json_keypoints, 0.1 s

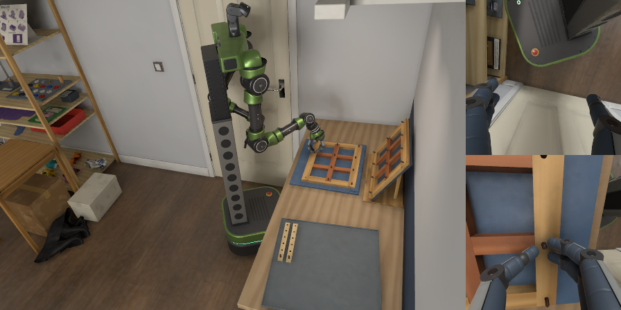R 430 -146 834, -9 1 -100, -91 40 8, 12, tips 0 -15 145, 12 15 147, -12 13 146. L 90 216 684, 7 -3 -100, -92 39 -7, 126, tips 0 75 145, 12 -74 147, -12 -74 147. Base. Camera -142 -1860 2205, 2 80 -60, 98 -13 -13
{"right": {"points": [440.3, -146.7, 953.6, 444.2, -152.1, 832.7, 415.1, -139.3, 835.4], "thumb": [0.0, -15.3, 145.0], "index": [11.5, 14.5, 146.5], "middle": [-11.5, 12.8, 146.5]}, "left": {"points": [81.6, 219.2, 803.8, 22.7, 244.1, 678.7, 156.9, 187.4, 689.6], "thumb": [0.0, 75.2, 145.4], "index": [11.5, -74.1, 146.5], "middle": [-11.5, -74.1, 146.5]}, "base": [0.0, 0.0, 0.000]}

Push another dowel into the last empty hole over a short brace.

{"right": {"points": [438.2, -158.1, 978.3, 442.4, -164.0, 857.4, 412.7, -149.6, 860.2], "thumb": [0.0, -15.7, 145.1], "index": [11.5, 14.4, 146.0], "middle": [-11.5, 13.3, 146.7]}, "left": {"points": [81.7, 219.1, 803.8, 22.7, 244.1, 678.8, 157.0, 187.4, 689.5]}}
